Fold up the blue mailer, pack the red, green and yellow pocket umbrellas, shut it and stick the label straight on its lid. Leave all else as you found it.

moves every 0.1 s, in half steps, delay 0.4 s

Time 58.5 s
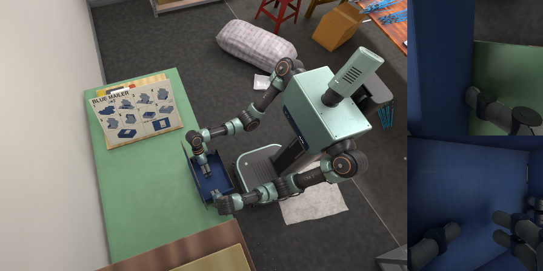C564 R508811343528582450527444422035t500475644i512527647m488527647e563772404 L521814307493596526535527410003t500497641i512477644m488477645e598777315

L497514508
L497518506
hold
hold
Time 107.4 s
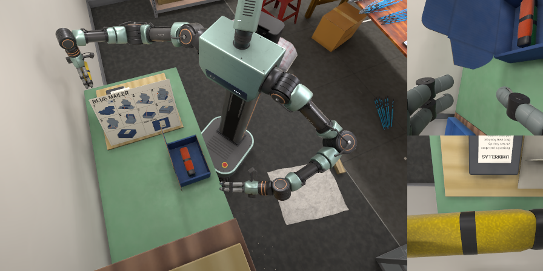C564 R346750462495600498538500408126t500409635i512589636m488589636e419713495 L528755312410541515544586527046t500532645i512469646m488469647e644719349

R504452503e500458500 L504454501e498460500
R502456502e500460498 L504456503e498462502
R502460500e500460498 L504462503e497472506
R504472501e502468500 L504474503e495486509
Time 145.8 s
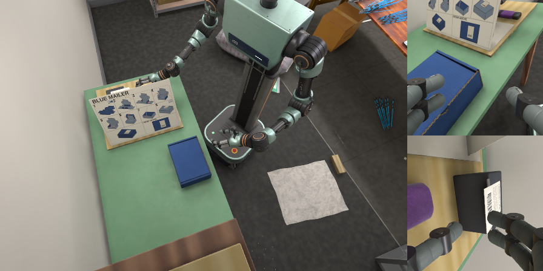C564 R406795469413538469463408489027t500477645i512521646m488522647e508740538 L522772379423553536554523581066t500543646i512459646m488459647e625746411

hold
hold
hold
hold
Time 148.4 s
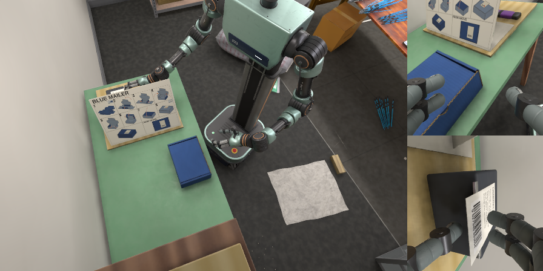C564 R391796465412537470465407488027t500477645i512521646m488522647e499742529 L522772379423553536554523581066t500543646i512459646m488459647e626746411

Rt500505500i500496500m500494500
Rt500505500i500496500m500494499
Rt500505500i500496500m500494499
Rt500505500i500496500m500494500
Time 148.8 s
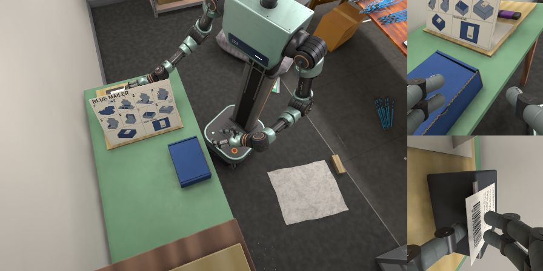C564 R391796465412537470465407488017t500483645i512517646m488516647e499742529 L522772379423553536554523581066t500543646i512459646m488459647e626746411

Rt500505500i500496500
Rt500505500i500496500m500501500
Ri500496500m500500499
Rt500501499i500495500m500500499
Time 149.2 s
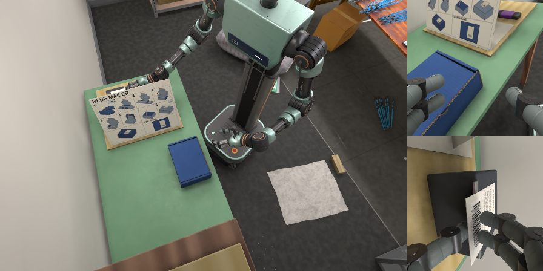C564 R391796465412537470465407488005t500489645i512513646m488509647e499742529 L522772379423553536554523581066t500543646i512459646m488459647e626746411

R498498500t500503498i500499499m500495498
Rt500507497i500496498m500492498
Rt500512495i500494497m500490497
R500496500t500512494i500493497m500490496
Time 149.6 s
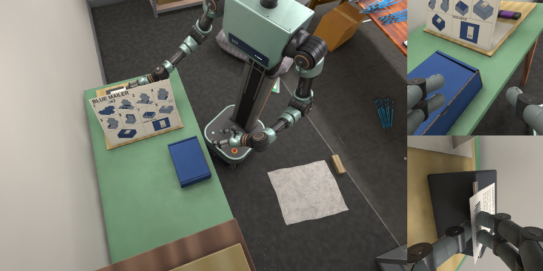C564 R391796465412537470465407488000t500493646i512509647m488509647e499742529 L522772379423553536554523581066t500543646i512459646m488459647e626746411

R500492500
R502484500t500511495
R502474502i500493497
R504460503
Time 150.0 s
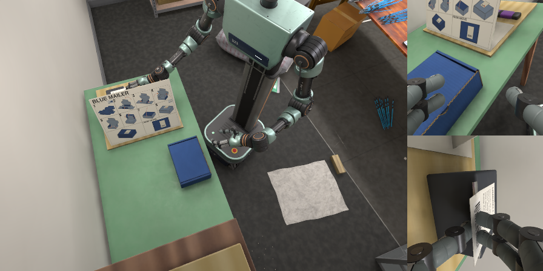C564 R391796465412537470465407488000t500493646i512508646m488508647e499742529 L522772379423553536554523581066t500543646i512459646m488459647e625746411

R506448503
R506432503t500509496
R502414500499502504500
R502400498499504506500
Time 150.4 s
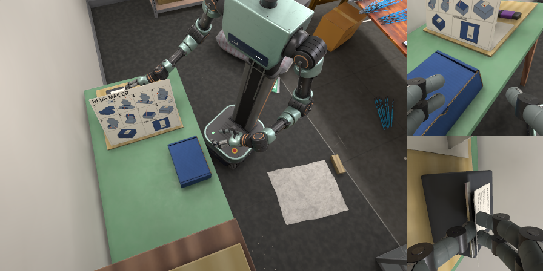C564 R391793465412537470465407488000t500494645i512508646m488507647e498741531 L522772379423553536554523581066t500543646i512459646m488459647e625746411

R505386497499506508500
R507384493497506508500
R511380491497506510500
R516384488496508512500
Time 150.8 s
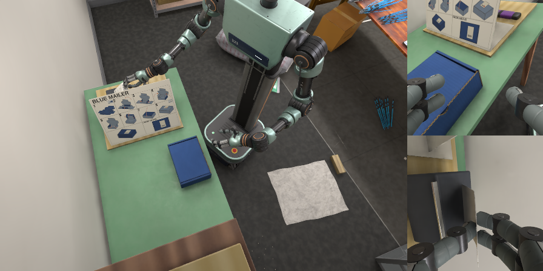C564 R391779465412537470465407488000t500495645i512508646m488507647e496738538 L522772379423553536554523581066t500543646i512459646m488459647e626746411

R523384479496510514500
R530400474496510514500
R537416467496510516500
R532444470498510514500
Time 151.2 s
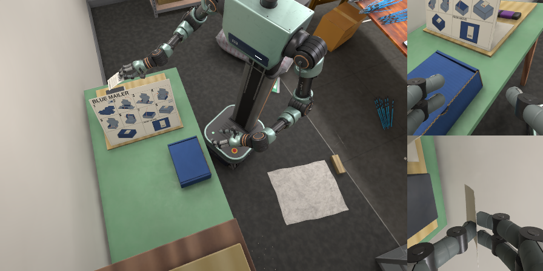C564 R392754464409531473470405491000t500495645i512508646m488507647e490731545 L522772379423553536554523581066t500543646i512459646m488459647e626746411

R523470481499506510500
R514488490
hold
hold
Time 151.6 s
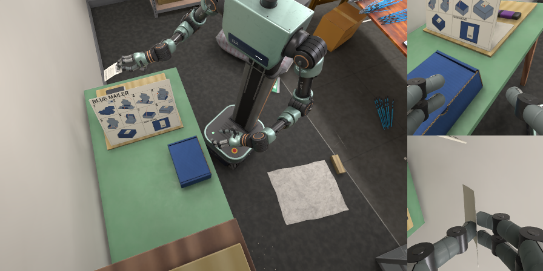C564 R398733458405522479479402495000t500495645i512508646m488507647e491735539 L522772379423553536554523581066t500543646i512459646m488459647e626746411

hold
hold
B500502503
B499510514
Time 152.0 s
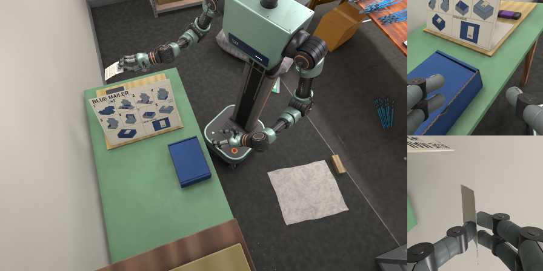C564 R401729455403517482483402496000t500495645i512508646m488507647e496740532 L522772379423553536554523581066t500543646i512459646m488459647e626746411

B498520529
B496530544
B495539555
B494545563
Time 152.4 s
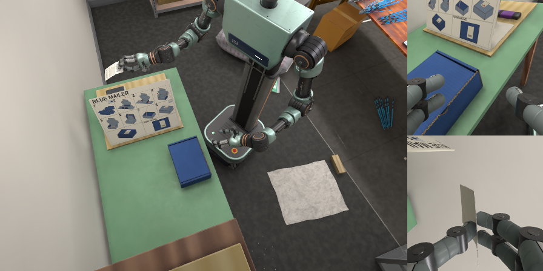C564 R401729455403517481483402496000t500495645i512508646m488507647e496740532 L522772379423553536554523581066t500543646i512459646m488459647e626746411

B493549570
B492549572
B492549573
B493545567
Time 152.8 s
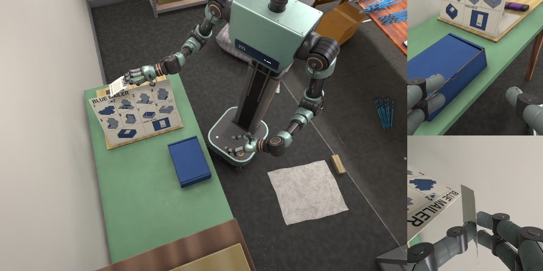C564 R414729428406517470484402494000t500495645i512508646m488507647e500741515 L543772367420553527544523587066t500543646i512459646m488459647e643746411

B495540559
Ri500492496 B496534550
B497524536
R494500503 B498514521
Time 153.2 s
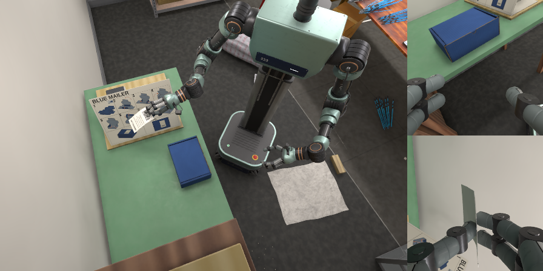C564 R446729383415517451485402491000t500495645i512508646m488507647e511740487 L586772351416553509524523594066t500543646i512459646m488459647e673746416

hold
hold
hold
hold
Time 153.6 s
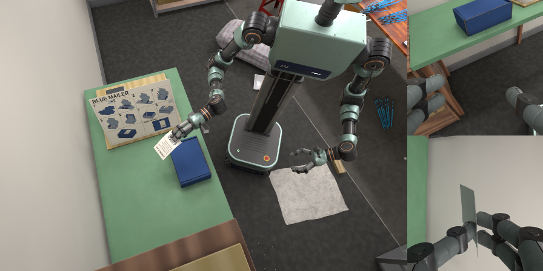C564 R475729356423517439487401489000t500495645i512508646m488507647e522740469 L617772345415553496510523597066t500543646i512459646m488459647e693746423

hold
hold
hold
hold
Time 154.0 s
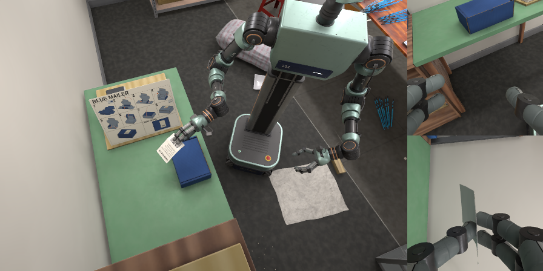C564 R475729355424518438487402489000t500495645i512508646m488507647e523740467 L618772346415553495509523597066t500543646i512459646m488459647e694746423

hold
R505516505500504498500
R515536508503508496500
R527566512505514493500
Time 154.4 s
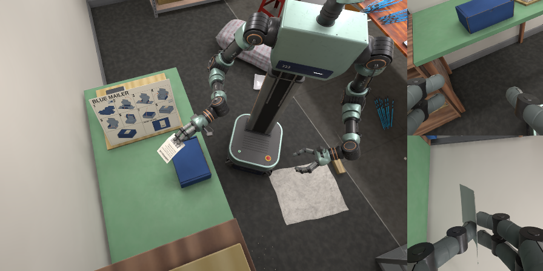C564 R476729354424517438487402489000t500495645i512508646m488507647e523740467 L619772345415553495509523597066t500543646i512459646m488459647e694746423

R536594517506520489500
R540610518506522487500
R538618517508524485500
R534620515508524485500
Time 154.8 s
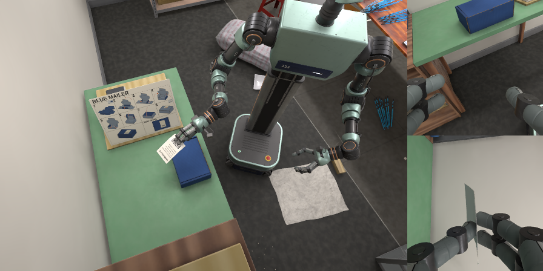C564 R477733355422519440485402488000t500495645i512508646m488507647e528743467 L619772345415553495509523597066t500543646i512459646m488459647e694746423

R528616514508522487500
R521602511506518489500
R513578508505514493500
R505552505503510494500
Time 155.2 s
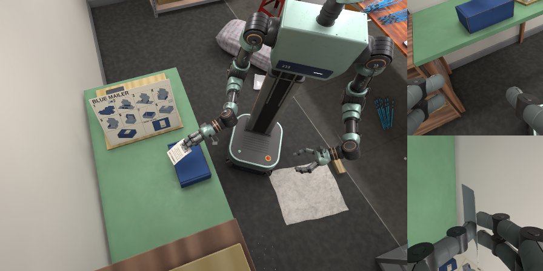C564 R485756359416529454474404487000t500495645i512508646m488507647e552749462 L619772345415553495509523597066t500543646i512459646m488459647e694746423

R502526502
R500508502
hold
hold
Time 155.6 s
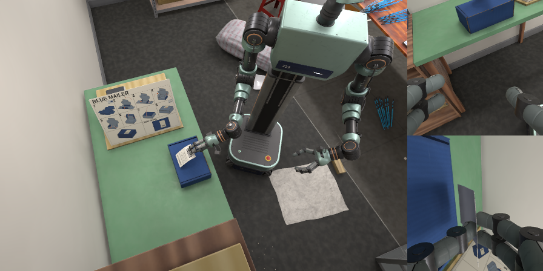C564 R490778361413538468465407487000t500495645i512508646m488507647e561749456 L619772345415553495509523597066t500543646i512459646m488459647e694746423

hold
R502502502500500498500
R504508503
R508516503503498496500
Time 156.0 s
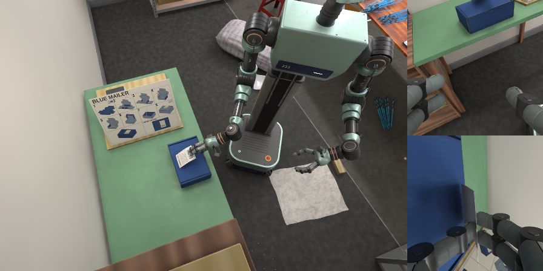C564 R490782361413539469463408487000t500495645i512508646m488507647e561749455 L619772345415553495509523597066t500543646i512459646m488459647e694746423

R512522504503498494500
R513524506503500490500
R513524506504500486500
R509524505506500485500
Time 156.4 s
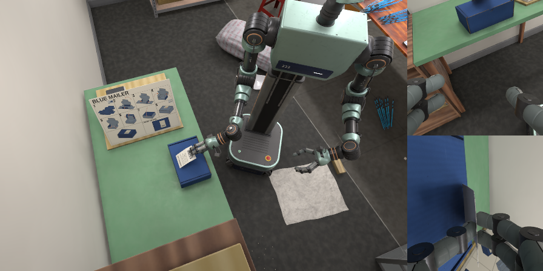C564 R490783361414540469462408487000t500495645i512508646m488507647e561749455 L619772345415553495509523597066t500543646i512459646m488459647e694746423

R507524505506500483500
R506520503506500485500
R504514503504500486500
hold
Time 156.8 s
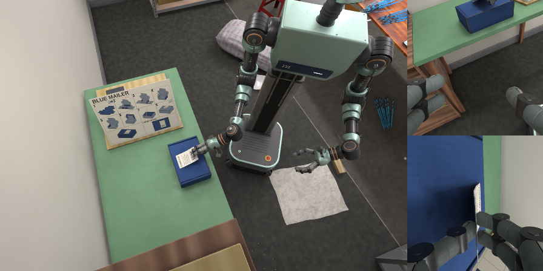C564 R493789362417548470455412484000t500495645i512508646m488507647e562749455 L619772345415553495509523597066t500543646i512459646m488459647e694746423

R502500502
hold
hold
R500498502503500490500t500504498i500496498m500495498
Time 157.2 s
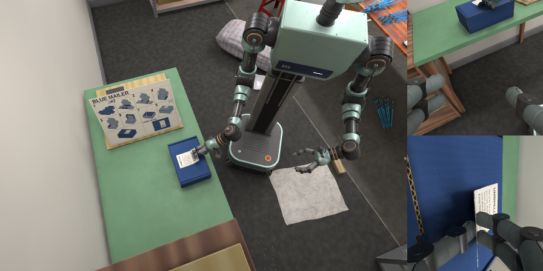C564 R494793362423557472446418481000t500495645i512508646m488507647e560749455 L619772345415553495509523597066t500543646i512459646m488459647e694746423

R500496502509500479500t500501500i500499500m500499500
R496492501513500465500t500498500i500502500m500502500
R494492499516500454500t500497500i500503500m500503500
R490490497519500450500t500496500i500504500m500504500
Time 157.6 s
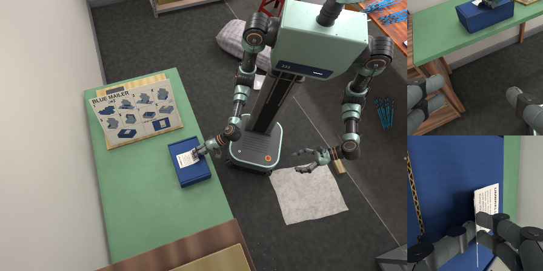C564 R494794362423558472445419481000t500494645i512508646m488507647e560749455 L619772345415553495509523597066t500543646i512459646m488459647e694746423

R488492496520500446500t500490500i500508501m500508500
R488496496520500446500t500483500i500512501m500512500
R490500497520500446500t500483499i500509500
R492506499520500446500t500486499
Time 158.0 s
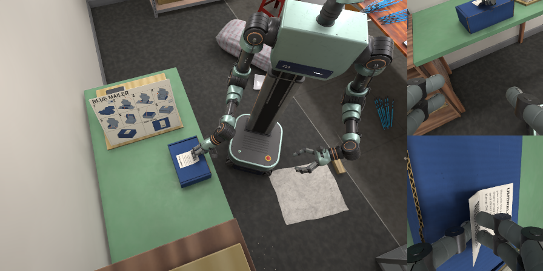C564 R494793362442579479426439473000t500492645i512509646m488509647e550749452 L619772345415553495509523597066t500543646i512459646m488459647e694746423

R496512499519500448500t500491499i500502500
R498510500516500458500
R500508500511500467500t500501500i500498500m500497499
R504508503504500482500t500507499i500496499m500494499
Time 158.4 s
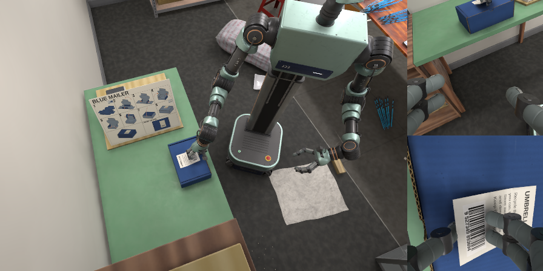C564 R492793361477597492409476467026t500477645i512520646m488520647e530744443 L619772345415553495509523597066t500543646i512459646m488459647e694746423

Rt500512498i500493498m500492498
hold
Rt500509498m500495499
R498506500500500500500i500497500
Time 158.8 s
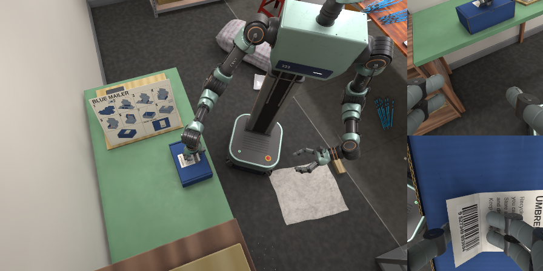C564 R491795361505600502406505466030t500472644i512520646m488519646e519737434 L619772345415553495509523597066t500543646i512459646m488459647e694746423

Rt500504500i500499501m500497500
Rt500498501i500505501m500504501
Rt500488502i500516502m500515502
Rt500482502i500523502m500523502
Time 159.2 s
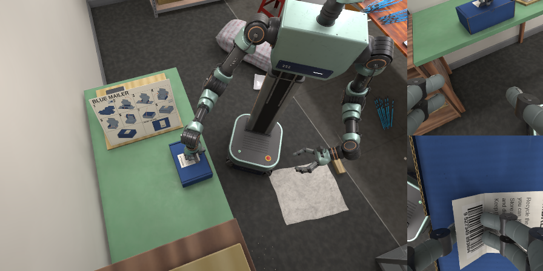C564 R492795361507600502406507466017t500480643i512514644m488514645e518737434 L619772345415553495509523597066t500543646i512459646m488459647e694746423

R500504502t500481502i500525503m500526503
R504504503t500481501i500526502m500527502
Ri500525502m500526502
Rt500496500i500521501m500522501
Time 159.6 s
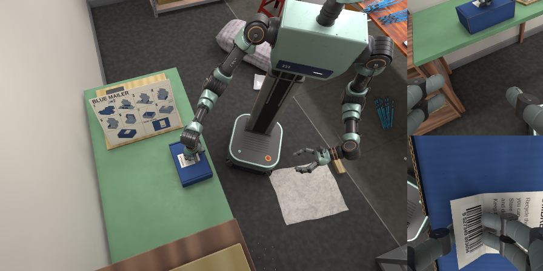C564 R492795361507600502406507466022t500477644i512516644m488515644e518737433 L619772345415553495509523597066t500543646i512459646m488459647e694746423

R498508502t500502500i500517501m500518501
R496508501
Ri500509501
Ri500506501m500507501
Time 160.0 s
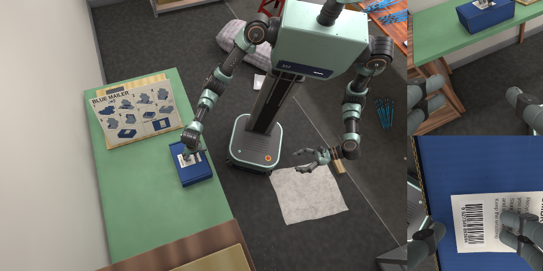C564 R493794361506600502406507466062t500458646i512537645m488536645e518737434 L619772346415553495509523597066t500543646i512459646m488459647e694746423

Ri500504501m500505501
Ri500502501m500503501
Ri500501501m500501501
Ri500499501m500500501
Ri500499501m500499501
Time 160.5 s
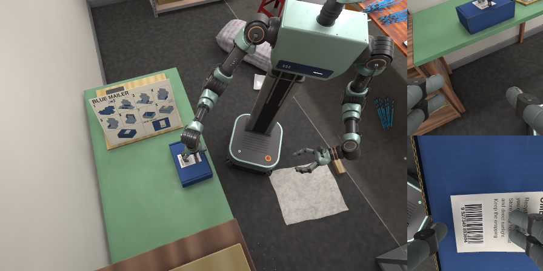C564 R492794361506600502406506466068t500461646i512545646m488545646e518737434 L619772345415553495509523597066t500543646i512459646m488459647e694746423

Ri500498501m500498501
Ri500498501m500498501
Rt500502500i500500501m500500501
R501506504502502498500t500510500i500491500m500491500
R501500504502504498500t500512500i500488500m500488500
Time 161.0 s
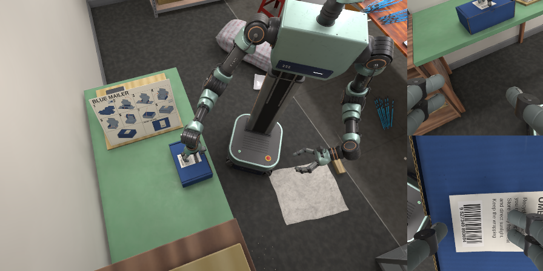C564 R492794361506600501406506466065t500461646i512543647m488543647e518737434 L619772345415553495509523597066t500543646i512459646m488459647e694746423

R497496504502520500500t500512500
R490492499502538502500t500512500i500488500m500488500
R484494496501554506500t500512500i500487500m500487500
R480498495501566508500t500506500i500487500m500487500
R482504496501568508500t500503500i500492500m500492500
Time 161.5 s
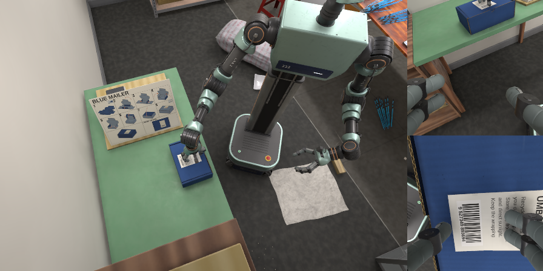C564 R492794361506600502406506467053t500468646i512537647m488537647e518737434 L619772345415553495509523597066t500543646i512459646m488459647e694746423

R482508496499562508500t500505499i500497499m500497499
R488510496499544506500t500502500i500496500m500496500
R494512499499524504500t500504499i500496499m500496499
R498516502500510502500t500507497i500494498m500493498
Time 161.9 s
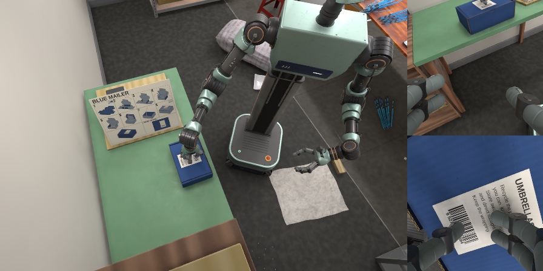C564 R488793360503600502400503504025t500481646i512523647m488523647e517736433 L619772345415553495509523597066t500543646i512459646m488459647e694746423

R500520502i500495499m500493498
hold
Rt500504499i500497500
Rt500502500
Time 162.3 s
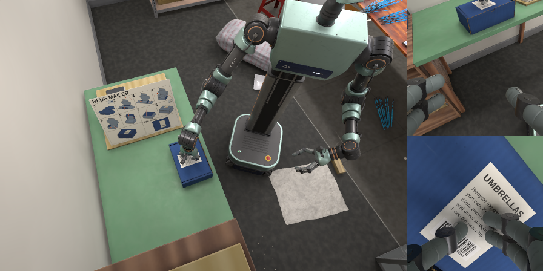C564 R485795359499600501407499537017t500483645i512516646m488518647e518735432 L619772345415553495509523597066t500543646i512459646m488459647e694746423

Rt500500501i500500501m500500501
Rt500498501i500501501
Rt500493502i500505502m500505502
R506512501t500481503i500517503m500516502
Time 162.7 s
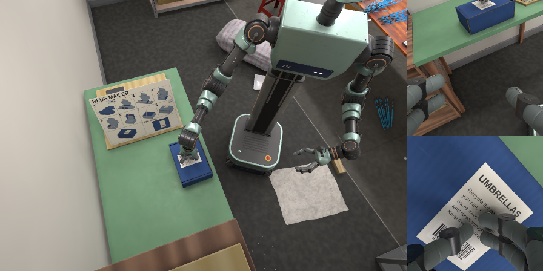C564 R485795359498600501408498539005t500490642i512511644m488512644e518735431 L619772346415553495509523597066t500543646i512459646m488459647e694746423

Rt500472504i500527503m500524503
Rt500471503i500529503m500525503
R501512504t500471501i500528501m500527501
R499512506t500475500i500524500m500524500
Rt500480499i500520500m500521499
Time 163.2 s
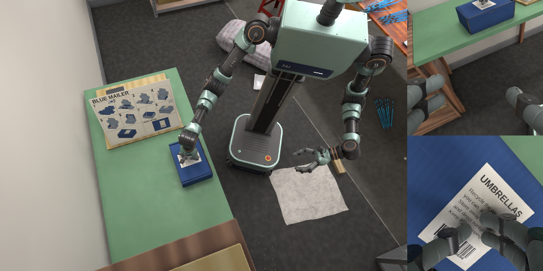C564 R485795359498600501408498539014t500485643i512515644m488516645e518736431 L619772345415553495509523597066t500543646i512459646m488459647e694746423

Rt500487499i500516500m500516499
R501510506t500491499i500510501m500510500
Rt500507501i500499502m500494501
Rt500515501i500492501m500485501
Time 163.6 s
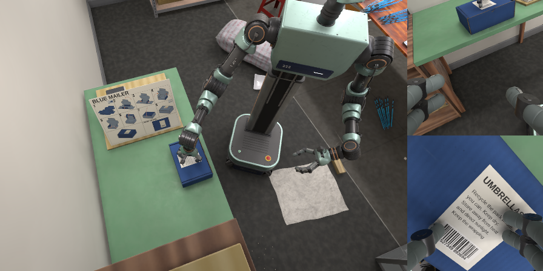C564 R485795359498600501408498539069t500455645i512540645m488540646e518736431 L619772345415553495509523597066t500543646i512459646m488459647e694746423

Rt500520500i500489500m500482500
Rt500516500i500490500
R501510506503498496500t500512500i500491500m500491500
R501510504503476496500i500496501m500496500
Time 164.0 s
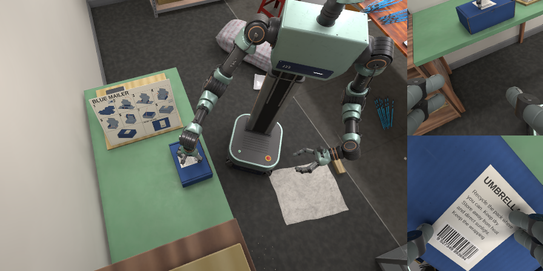C564 R486795359497600501408497539082t500448645i512543645m488549646e518736431 L619772345415553495509523597066t500543646i512459646m488459647e694746423

R503510505502444498500t500502500i500498501m500501501
R504510503500424498500t500498500i500501501m500504500
R504510503501418496500t500496501i500502501
R504510503503416496500t500495501i500503501m500504501
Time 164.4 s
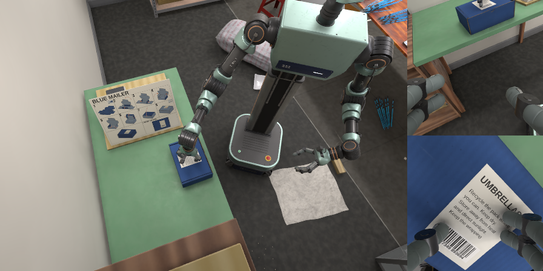C564 R485795359498600501407498537055t500464645i512537645m488534646e518735431 L619772345415553495509523597066t500543646i512459646m488459647e694746423

R504510503503416496500m500504501
R504512503503418496500t500497500i500502501
R504510503503418496500t500497500
R504510503503418496500i500501501
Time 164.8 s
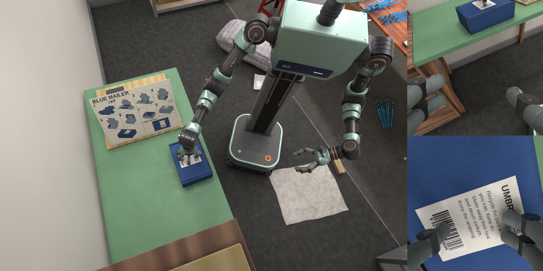C564 R485795359498600501401498485056t500464645i512537646m488536646e518736432 L619772345415553495509523597066t500543646i512459646m488459647e694746423

R504510503503418494500t500499500i500500501
R506510503503440494500t500498500i500502501m500505501
R506510503503470496500i500502501
Ri500502501m500506501
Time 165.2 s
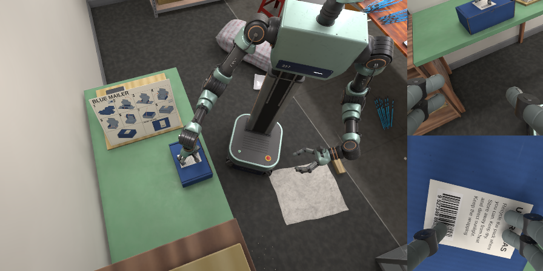C564 R485795359497600501426498433061t500460645i512539646m488537646e518736432 L619772345415553495509523597066t500543646i512459646m488459647e694746423

Ri500502501m500506501
Rt500499500i500503501m500507501
R504504503t500491500i500512500m500517500
R504494503t500483500i500523500m500528499
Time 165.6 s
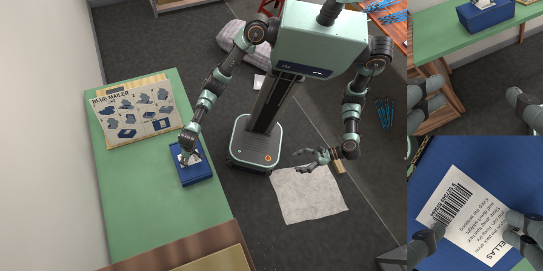C564 R485795359498600500452499412064t500458645i512540646m488538646e517736432 L619772345415553495509523597066t500543646i512459646m488459647e694746423

R511470506501498504500t500476500i500533498m500538496
R521440509496498516500t500476500i500527498m500533495
R534418515490498527500t500483500i500515499m500514499
R546408520487498537500i500504500m500500501
R546420518487500537500t500494499i500499501m500494503
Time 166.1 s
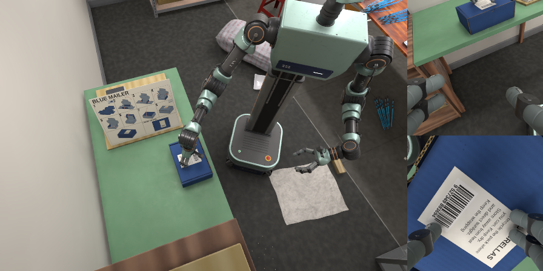C564 R485794359499600500452500412082t500451646i512550647m488551647e517736432 L619772345415553495509523597066t500543646i512459646m488459647e694746423

R537440513490500527500t500498500
R519466507496500516500
R506488503m500499501
hold
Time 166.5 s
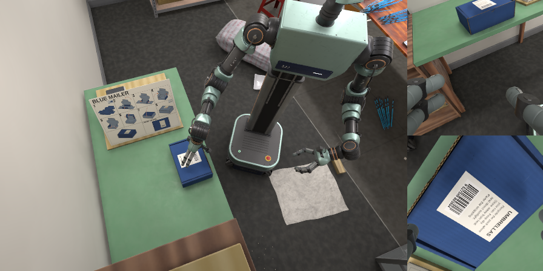C564 R491779361480598494454486412126t500427646i512576646m488579644e522740440 L619772345415553495509523597066t500543646i512459646m488459647e694746423

R500500502500500500500
hold
hold
hold
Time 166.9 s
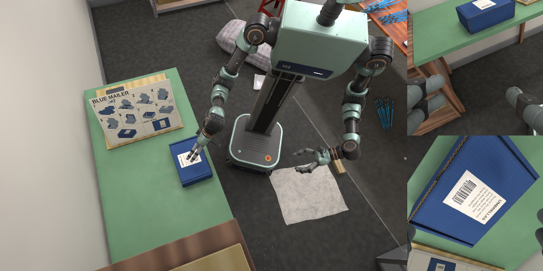C564 R496770363467594490457475413126t500425646i512574646m488575646e529743442 L619772345415553495509523597066t500543646i512459646m488459647e694746423

hold
hold
hold
hold
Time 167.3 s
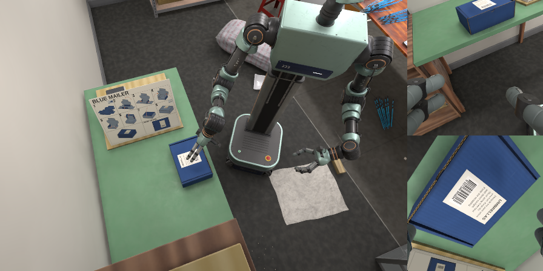C564 R496770363467594490457475413126t500425646i512574646m488574647e529743442 L619772345415553495509523597066t500543646i512459646m488459647e694746423

hold
hold
hold
hold
